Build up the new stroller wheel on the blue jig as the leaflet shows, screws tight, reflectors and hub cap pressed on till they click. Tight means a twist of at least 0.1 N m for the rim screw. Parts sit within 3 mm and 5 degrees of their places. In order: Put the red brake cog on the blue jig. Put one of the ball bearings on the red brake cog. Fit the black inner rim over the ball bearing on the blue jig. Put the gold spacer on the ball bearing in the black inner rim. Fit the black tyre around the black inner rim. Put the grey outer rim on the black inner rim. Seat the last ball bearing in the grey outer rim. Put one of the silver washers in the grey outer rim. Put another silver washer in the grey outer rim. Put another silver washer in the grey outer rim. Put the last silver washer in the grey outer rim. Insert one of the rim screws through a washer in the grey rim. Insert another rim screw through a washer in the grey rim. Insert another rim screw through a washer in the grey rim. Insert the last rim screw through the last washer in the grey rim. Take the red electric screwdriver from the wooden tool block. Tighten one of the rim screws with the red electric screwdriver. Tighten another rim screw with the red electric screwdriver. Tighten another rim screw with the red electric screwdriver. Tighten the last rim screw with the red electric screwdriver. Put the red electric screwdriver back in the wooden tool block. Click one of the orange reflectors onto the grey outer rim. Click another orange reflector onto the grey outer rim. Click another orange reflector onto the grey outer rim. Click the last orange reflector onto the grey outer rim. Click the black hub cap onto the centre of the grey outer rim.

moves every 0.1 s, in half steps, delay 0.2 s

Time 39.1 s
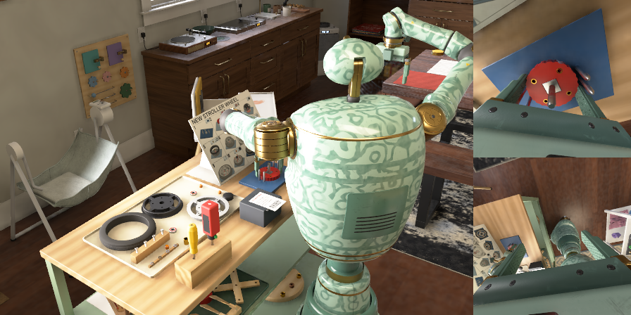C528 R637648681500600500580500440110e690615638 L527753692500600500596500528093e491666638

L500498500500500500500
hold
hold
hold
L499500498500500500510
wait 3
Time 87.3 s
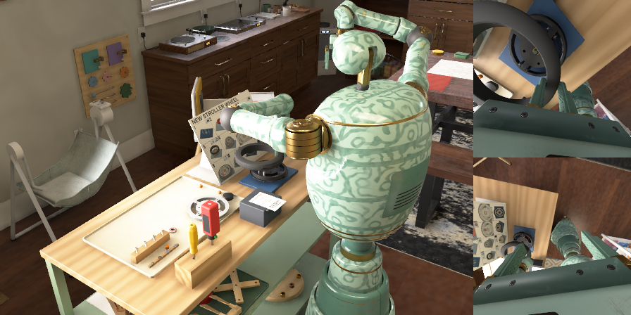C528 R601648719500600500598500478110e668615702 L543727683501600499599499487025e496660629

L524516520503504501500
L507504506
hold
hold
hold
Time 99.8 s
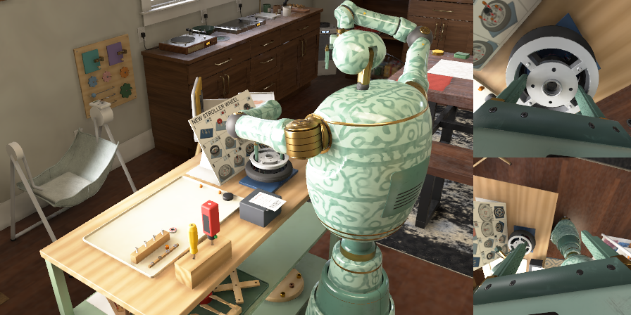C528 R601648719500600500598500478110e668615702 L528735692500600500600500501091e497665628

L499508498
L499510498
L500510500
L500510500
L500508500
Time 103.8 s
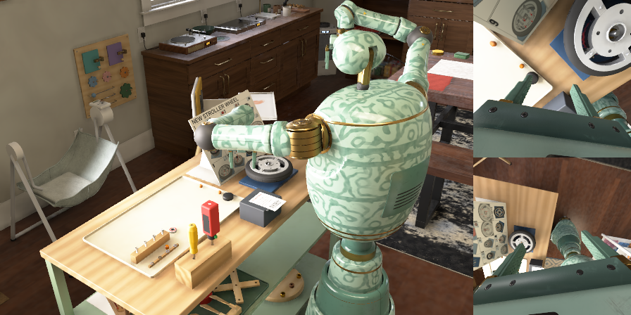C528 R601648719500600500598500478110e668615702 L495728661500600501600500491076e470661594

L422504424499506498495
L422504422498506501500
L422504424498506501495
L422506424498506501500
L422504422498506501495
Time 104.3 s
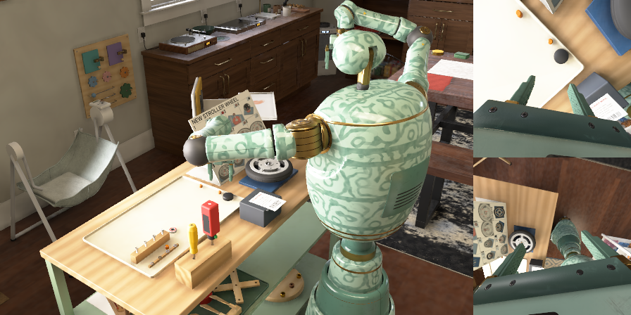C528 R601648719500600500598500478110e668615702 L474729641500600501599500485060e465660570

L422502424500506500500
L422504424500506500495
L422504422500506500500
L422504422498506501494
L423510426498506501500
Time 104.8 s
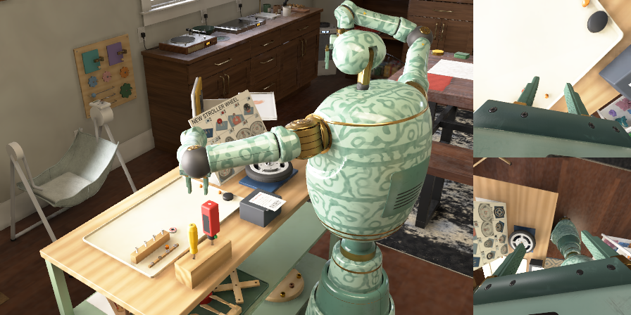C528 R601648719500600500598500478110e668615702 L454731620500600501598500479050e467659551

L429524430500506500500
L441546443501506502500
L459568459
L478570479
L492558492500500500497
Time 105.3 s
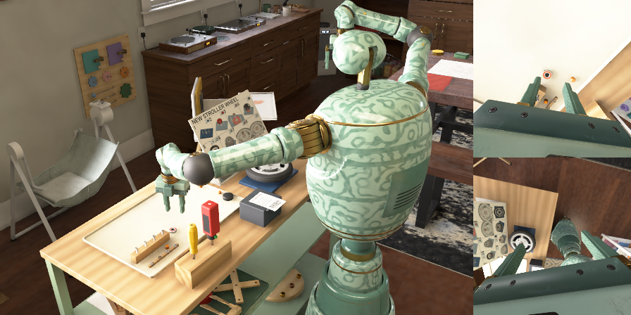C528 R601648719500600500598500478110e668615702 L437740604500600501597500474044e469660544

L500534500500500500497
hold
hold
hold
hold
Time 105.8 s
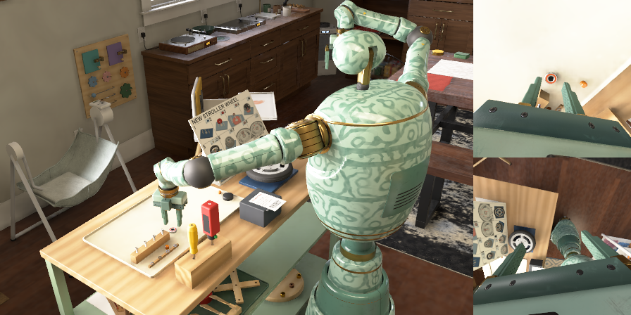C528 R601648719500600500598500478110e668615702 L436749603500600500597500474041e468663546

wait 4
L498516501
L496530502e496508517
L498534501498500501500
L498528501
L500518500
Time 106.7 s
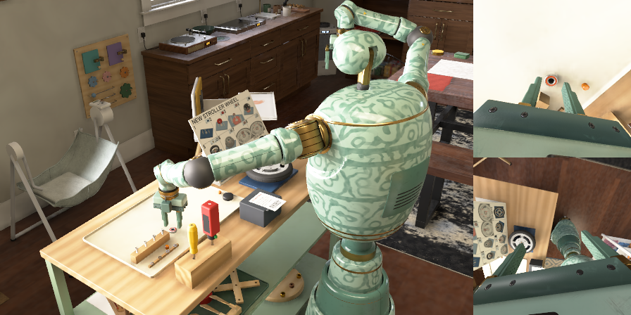C528 R601648719500600500598500478110e668615702 L435754603500600500597500474041e468664548

hold
hold
L502498499500500500460
hold
hold
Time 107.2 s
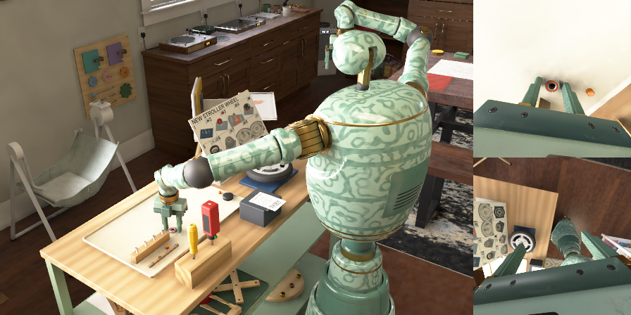C528 R601648719500600500598500478110e668615702 L435756603500600500597500474036e468665549

hold
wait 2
L500466500
L500430500
L503404501
L512398508
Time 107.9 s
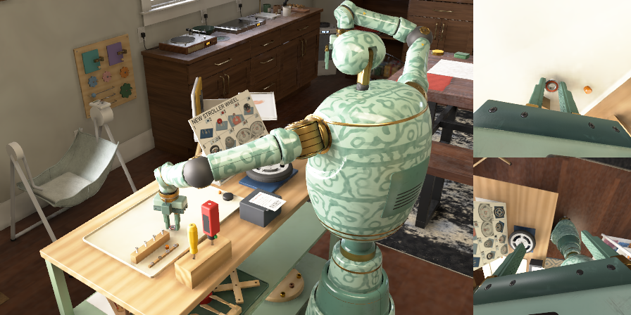C528 R601648719500600500598500478110e668615702 L435749603500600500597500474026e468663547

L534414529500504500500
L556438555500506500500
L573470569499506498500
L580492577499506498500
L583504578500506500500e489506557
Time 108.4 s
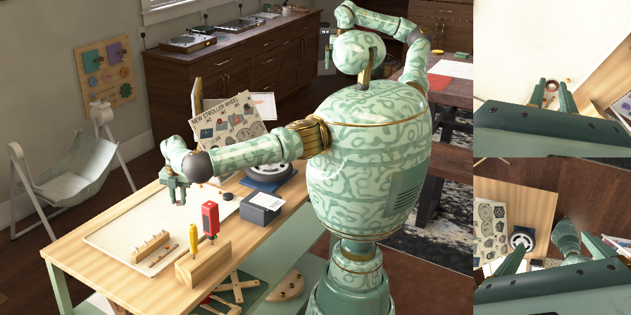C528 R601648719500600500598500478110e668615702 L446730614499600500596501471026e468658546

L584504580502506499500
L584504580502508499500
L585506577500508500500
L584506580500506500500
L583504578502506499500
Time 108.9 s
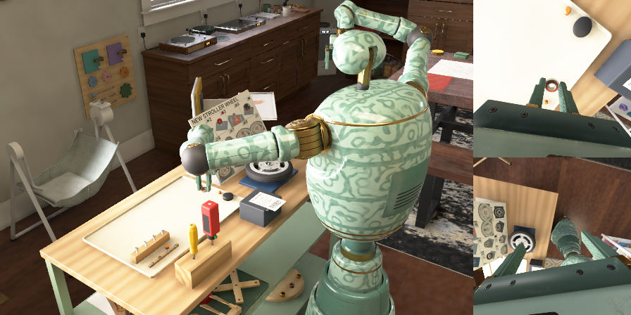C528 R601648719500600500598500478110e668615702 L468731635500600500594500465026e465661564

L583504578502508499500
L583504578500508500500
L583504578500506500500
L583504578502506499500
L583504578502506499500e536504591
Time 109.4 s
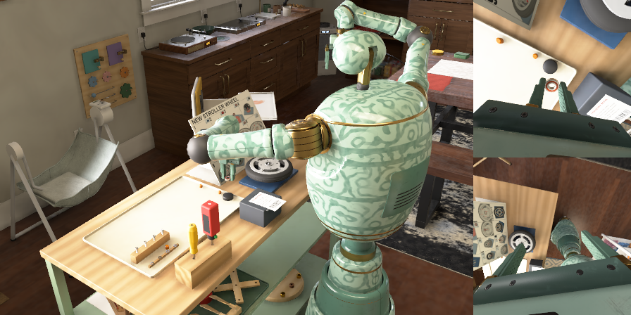C528 R601648719500600500598500478110e668615702 L492733658500600499591500459026e469664588

L582504576503508501500
L582504576503508501500
L583504578502506499500
L583504578502506499500
L581504574502506499500
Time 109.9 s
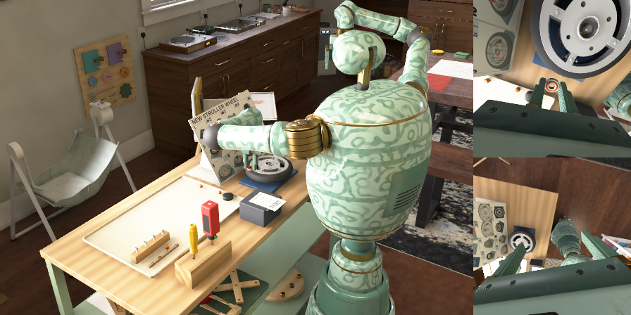C528 R601648719500600500598500478110e668615702 L514735680500600500588500453026e481666613

L569504564502506499500
L551502548
L526500526503502501500
hold
hold
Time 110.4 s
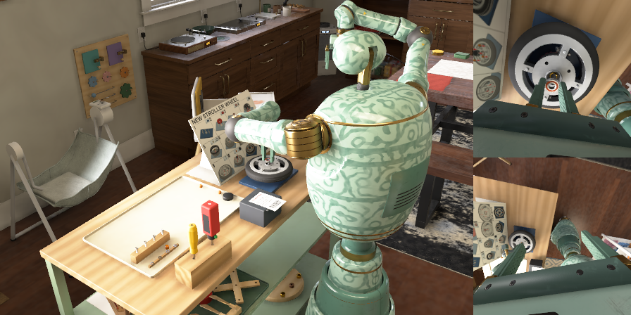C528 R601648719500600500598500478110e668615702 L527735692500600500587500450026e497668628

hold
hold
hold
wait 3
L502502499
L504506500
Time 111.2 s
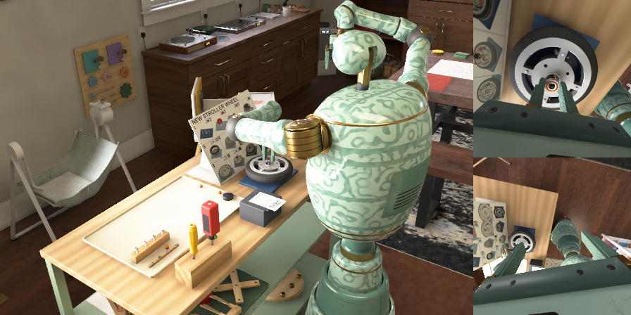C528 R601648719500600500598500478110e668615702 L527735692500600501587501450026e496668627

L504508500497500499500
L502508499
L499508498500500500500
L499510498
L500508500
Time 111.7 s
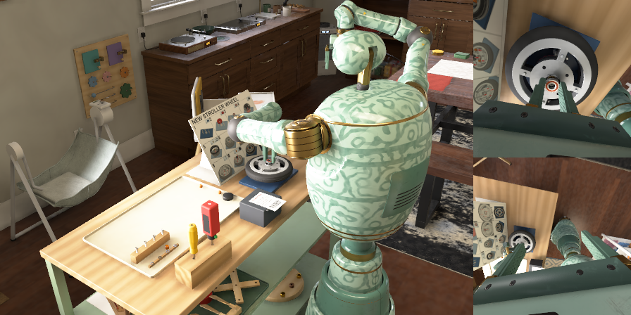C528 R601648719500600500598500478110e668615702 L528738692500600500587500450026e498669628

hold
hold
L502500499500500500520
hold
hold
hold
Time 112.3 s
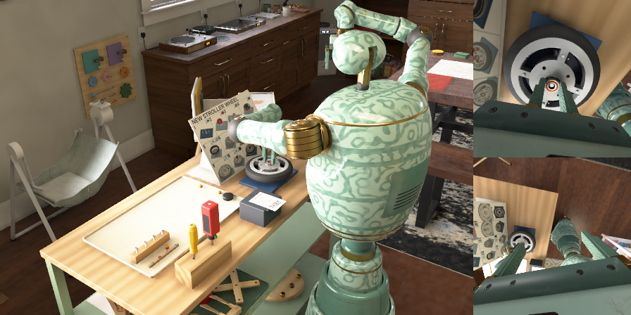C528 R601648719500600500598500478110e668615702 L528739692500600499587500450046e498670628

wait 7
L499502498
L497506499500500500463
hold
L499502498
hold
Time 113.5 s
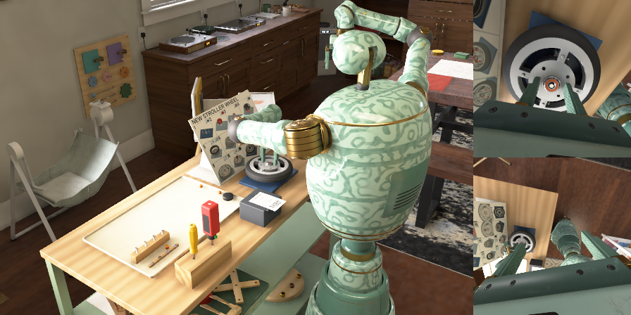C528 R601648719500600500598500478110e668615702 L528740692500600500587500450035e498670628

hold
hold
L500500500
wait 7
L500502500
hold
hold
hold
hold
hold
L498502501
hold
hold
L495502498
L497502497
L498502494
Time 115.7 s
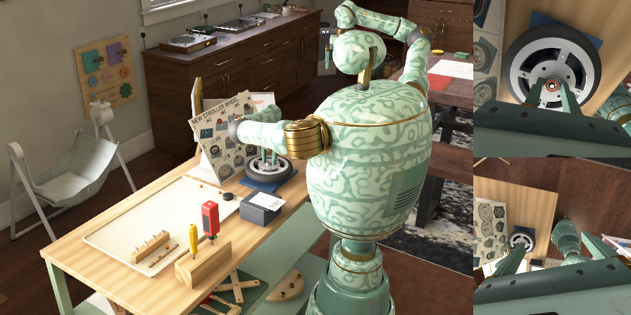C528 R601648719500600500598500478110e668615702 L528740692500600500587500450035e498670628

L502502495
hold
L506502500
L505502502
L504502505
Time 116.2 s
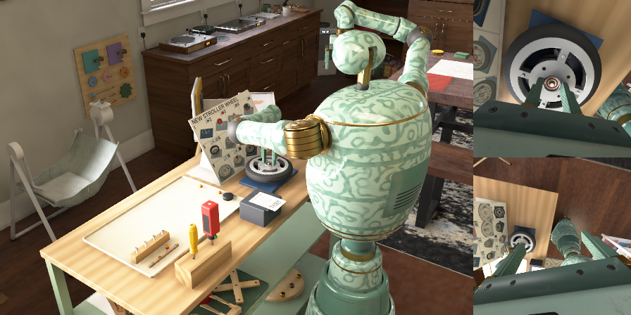C528 R601648719500600500598500478110e668615702 L527740692500600499587500450035e498670628

L502502504
hold
L500502500
L499502498
hold
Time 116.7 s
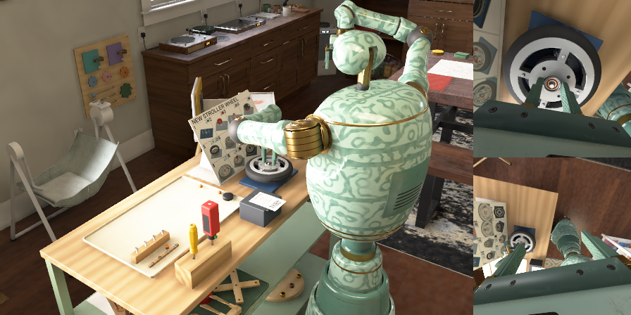C528 R601648719500600500598500478110e668615702 L528740692500600499587500450035e498670628

hold
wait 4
L500502500500500500511
hold
hold
hold
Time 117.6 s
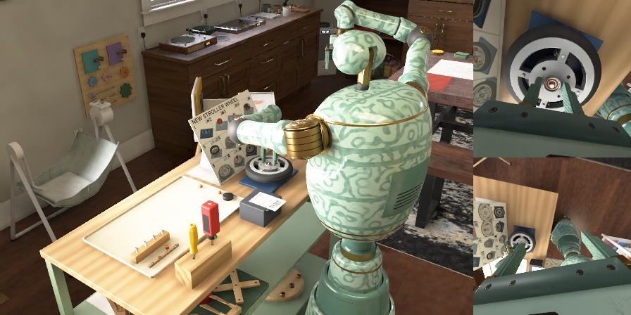C528 R601648719500600500598500478110e668615702 L528740693500600499587500450046e498671628

L498482496
L493452490
L477444471502502499497
L453464442
L435484419500502500500
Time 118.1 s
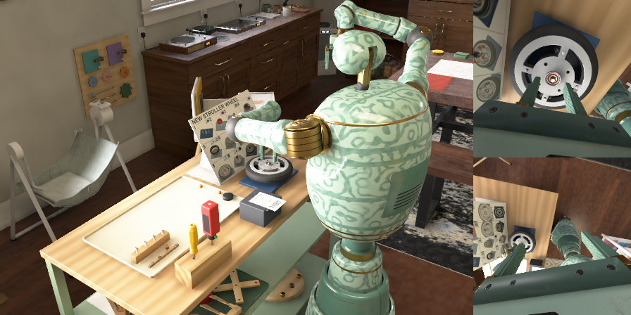C528 R601648719500600500598500478110e668615702 L525732690500600500586500449043e493666625

L427496409497504499500
L429500410497504499497
L429502410
L429502409498504501500
L429502409
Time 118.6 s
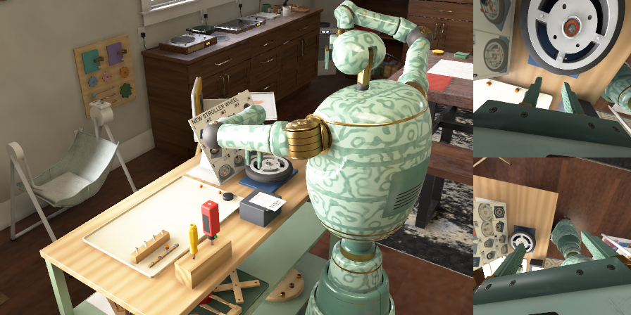C528 R601648719500600500598500478110e668615702 L507731667500600501585501447040e475664603

L426502408497504499496
L427502409
L427502409498504501500
L429500409
L429500409498504501496
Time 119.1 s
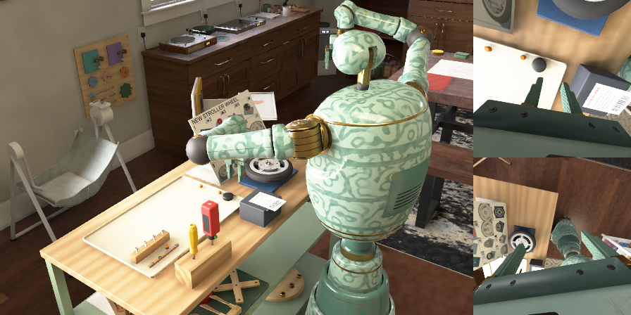C528 R601648719500600500598500478110e668615702 L488731644500600501583500444036e466663575

L429502410
L429502410499502498500
L429500410499504498500
L427500409498504501495
L429502410
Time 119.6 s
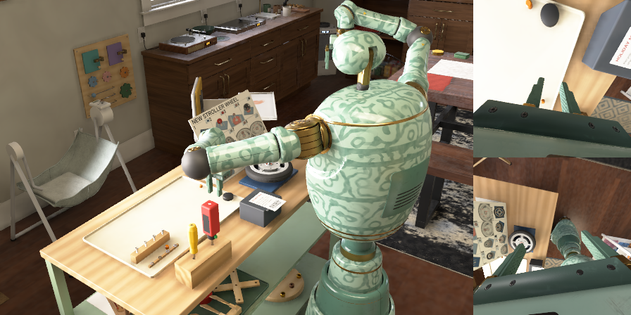C528 R601648719500600500598500478110e668615702 L470731619501600501581500442032e467659548

L430502412500502500500
L429500410500504500500
L430502412500504500496
L430510412500504500500
L436528421
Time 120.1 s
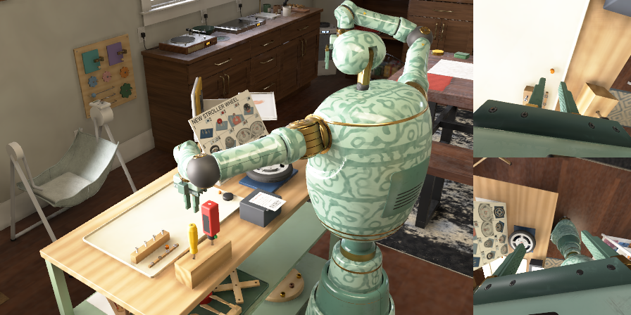C528 R601648719500600500598500478110e668615702 L451732596500600501579500439023e474654530

L453556440498502501500
L468570461
L485570480
L496550495
L503522501
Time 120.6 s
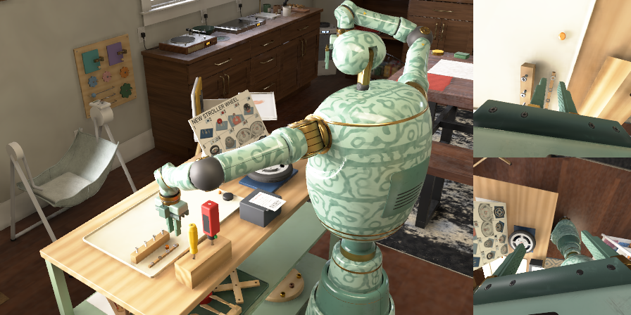C528 R601648719500600500598500478110e668615702 L439746581501600500578499438023e474655529

L502504499501500502500
hold
hold
L501500502
hold
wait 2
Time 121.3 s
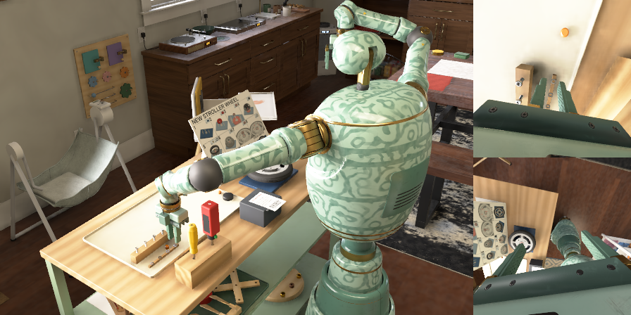C528 R601648719500600500598500478110e668615702 L439749581500600500578500438023e474656530

L504512498500496500500
L506524498500494500500
L504528498500494500500
L501524497
L501512497
hold
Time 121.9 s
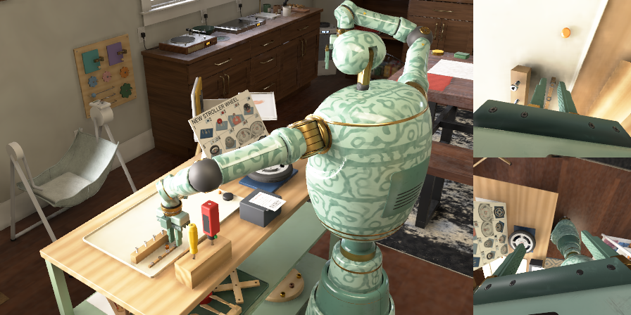C528 R601648719500600500598500478110e668615702 L440754581500600500581500441023e473658531

hold
L500500500500500500486
hold
hold
hold
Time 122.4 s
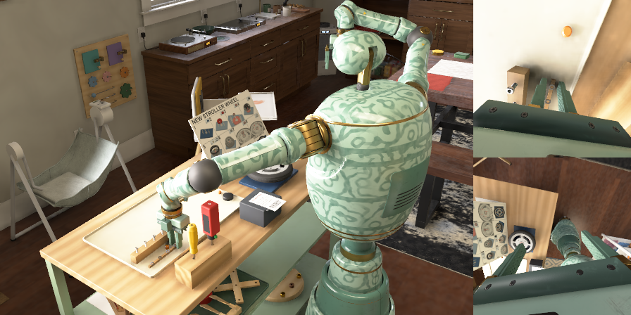C528 R601648719500600500598500478110e668615702 L440755581500600500581500441011e473658532

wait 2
L500468500
L503436501
L506410504
L512402512
L526420537500496500500
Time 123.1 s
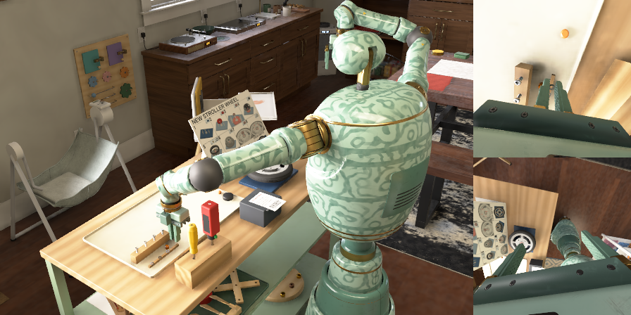C528 R601648719500600500598500478110e668615702 L440743581500600500581500441011e475654527

L546444563500492500500
L560474581499490498500
L565494586499490498500
L565504586500490500500e473516555
L565504587500490500500
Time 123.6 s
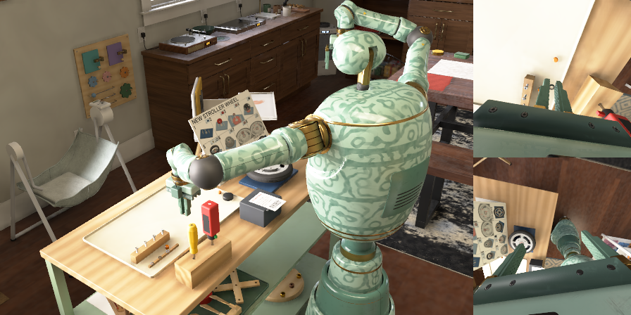C528 R601648719500600500598500478110e668615702 L452731598500600500584500446011e473655531

L565502587500490500500
L567504587500488500500
L566504589502488499500
L565504587502490499500
L565502587502490499500
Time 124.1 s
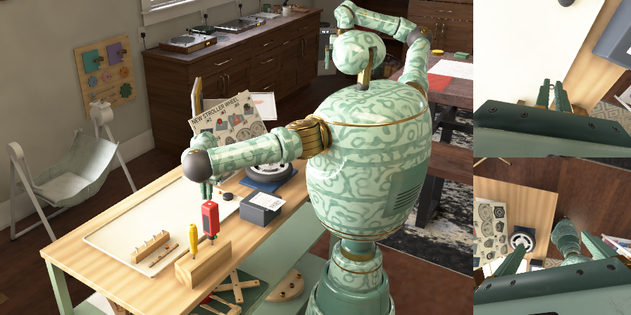C528 R601648719500600500598500478110e668615702 L471732624500600500590500456011e467660551

L565502586500490500500
L565504586500490500500
L567504587502490499500
L567504587503490501500
L567502587503488501500
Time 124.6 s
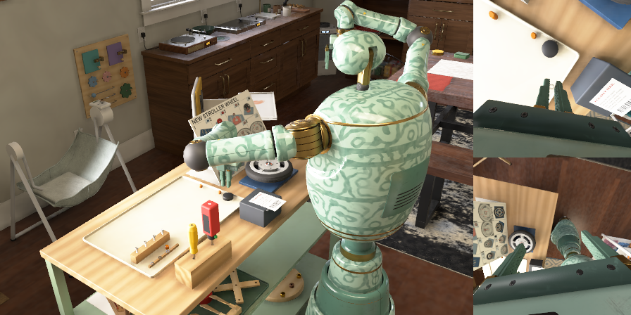C528 R601648719500600500598500478110e668615702 L487733645500600500593500464011e466664577

L565502587502488499500
L565502587502490499500
L565504586500490500500
L565504586500490500500
L565502586503490501500
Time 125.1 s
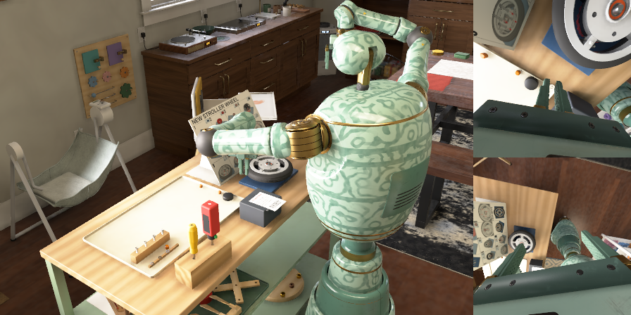C528 R601648719500600500598500478110e668615702 L506735671500600499597500475011e475667604

L567502587503490501500
L565504586503490501500
L561504583502490499500
L554502571502492499500
L540500553503494501500
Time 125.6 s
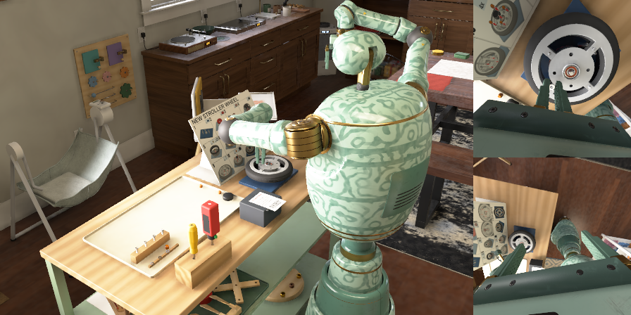C528 R601648719500600500598500478110e668615702 L523736694500600499599500484011e494668626

L521500528
hold
L497500499502500499500
hold
hold
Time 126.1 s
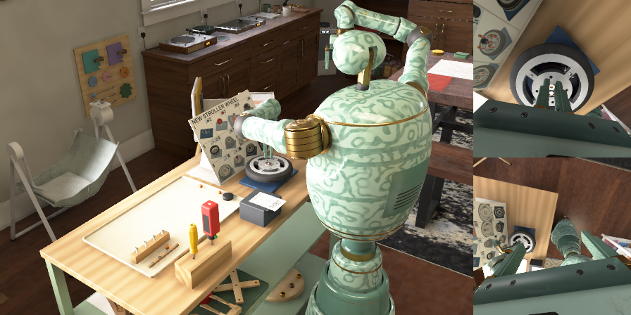C528 R601648719500600500598500478110e668615702 L527736699500600500599500486011e503668632

hold
hold
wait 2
L500506511
L501514519
L502518514
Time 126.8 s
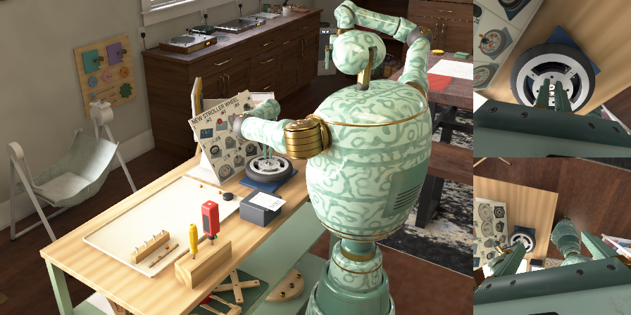C528 R601648719500600500598500478110e668615702 L527737700500600500599500486011e504669632

L500516506
hold
L499502498
hold
hold
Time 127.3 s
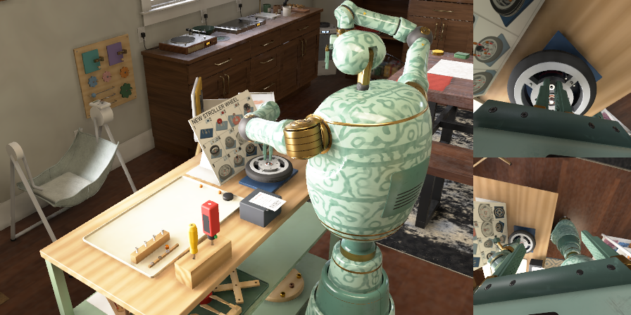C528 R601648719500600500598500478110e668615702 L527740702500600500599500486011e507671633

hold
L502500499500500500506
hold
hold
L499498498
L498482496
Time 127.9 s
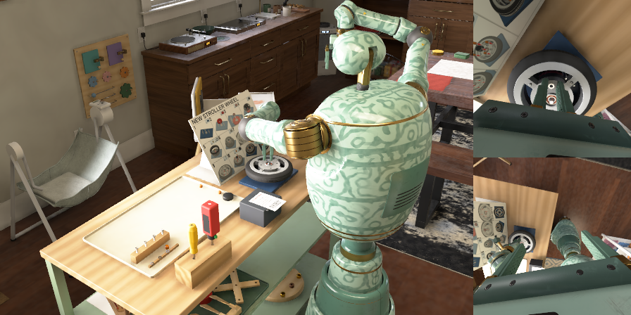C528 R601648719500600500598500478110e668615702 L527740702500600500599500486017e507671634

L495454493
L480444474500502500500
L459460444500506500500e422474455
L440480421500510500500e407482435
L434494411499510498500e412490425
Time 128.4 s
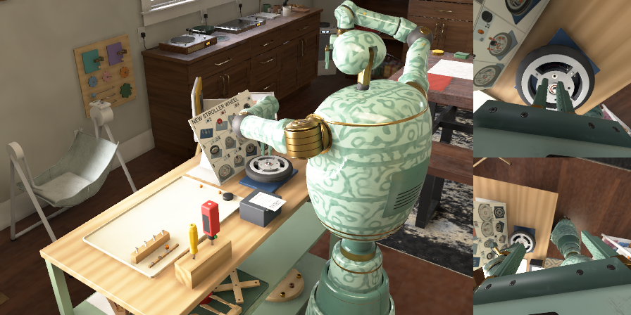C528 R601648719500600500598500478110e668615702 L521731694499600501599501483017e497666628

L433498409497510499500
L436500410497510499500
L435502408497510499500
L435502408497510499500
L433502409497510499500
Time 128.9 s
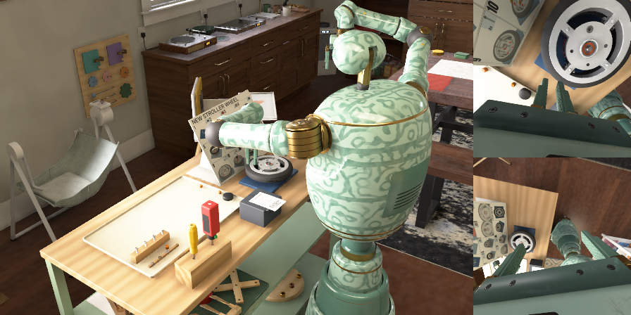C528 R601648719500600500598500478110e668615702 L505730672500600501597500475017e476664606

L435502408498510501500
L434502406498510501503
L435500408497510499500
L433500409497510499500
L434502411498510501500
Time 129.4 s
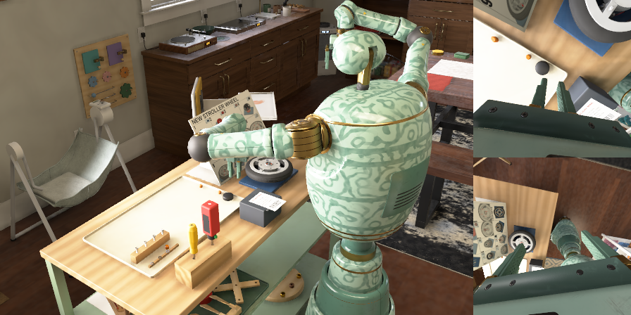C528 R601648719500600500598500478110e668615702 L486731646500600501594500465020e467663579

L433502409500510500500
L436500410499508498500
L435502408497508499500
L436500410498510501500
L437500412500510500500
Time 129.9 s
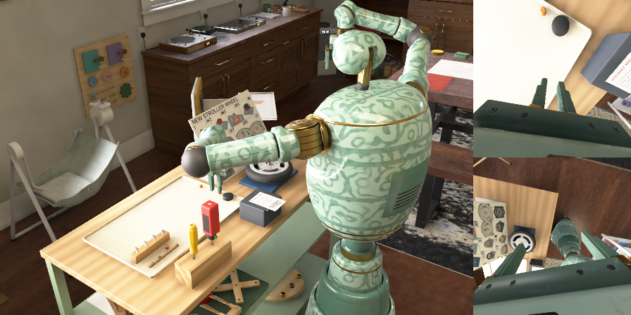C528 R601648719500600500598500478110e668615702 L471731624500600500591500458020e466660553

L436500410500510500500
L436502410498510501500
L434500411498510501500
L436500410500510500500
L436500410500510500500
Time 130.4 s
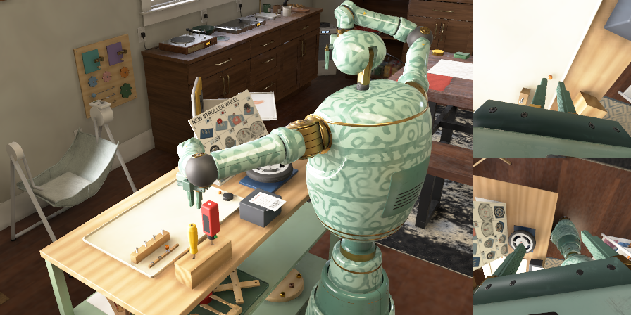C528 R601648719500600500598500478110e668615702 L454732600500600500586500449020e472655533

L437504412500510500500
L437510412498510501500
L443530422498508501500
L457558440500506500500
L473570462501504502500
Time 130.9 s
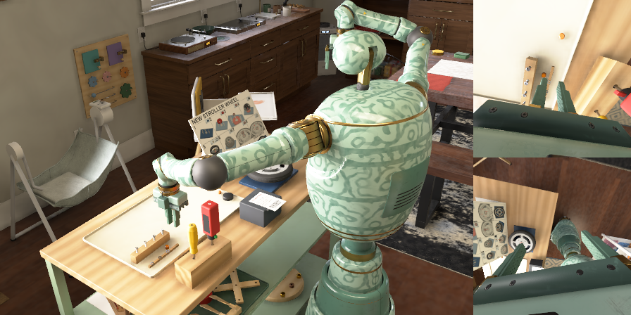C528 R601648719500600500598500478110e668615702 L437735577501600500581500442020e477651524

L489566483
L497548497
L500522500
hold
hold
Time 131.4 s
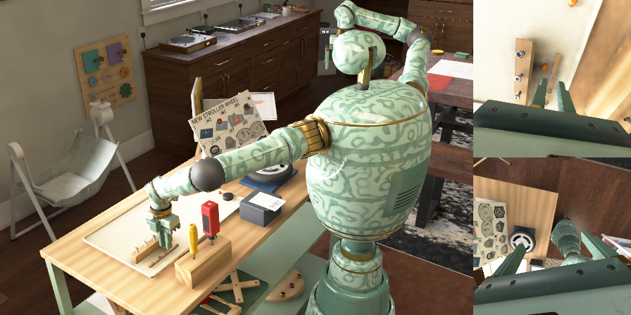C528 R601648719500600500598500478110e668615702 L433749572500600501580500441020e475655527

hold
hold
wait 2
L502512499
L502526499
L500528500498500501500
